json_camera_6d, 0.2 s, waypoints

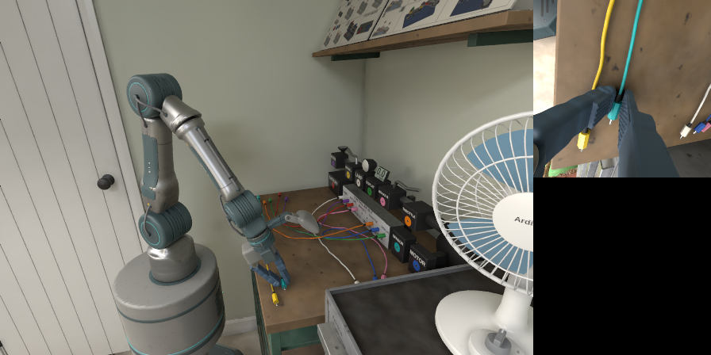R 50 286 813, 44 83 34, 89 -45 -3, 11. Base. Camera 568, -7 -93 -35
{"arm": {"position": [0.050, 0.286, 0.813], "rotation": [-0.130, -0.315, 0.940, 0.890, -0.454, -0.029], "gripper": 0.011}, "base": [0.000, 0.000, 0.000]}

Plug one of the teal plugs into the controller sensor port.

{"arm": {"position": [0.052, 0.264, 0.807], "rotation": [-0.152, -0.309, 0.939, 0.887, -0.461, -0.008], "gripper": 0.009}, "base": [0.000, 0.000, 0.000]}
